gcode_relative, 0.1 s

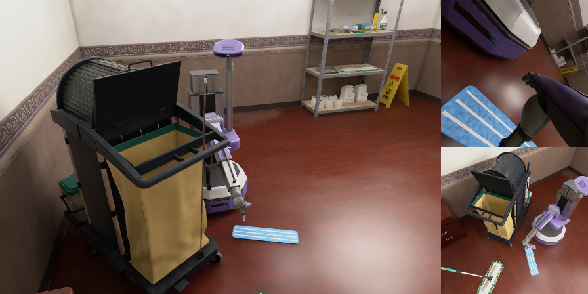R 518 143 166, 11 23 -97, -93 38 -2, 93, tips 15 -37 105, 21 131 99, 4 132 103, -13 132 100, -32 124 77. Camera 2171 -404 1652, -86 19 -47, 23 97 -2

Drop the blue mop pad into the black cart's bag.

G91 G1 X0.2 Y0.4 Z-9.4
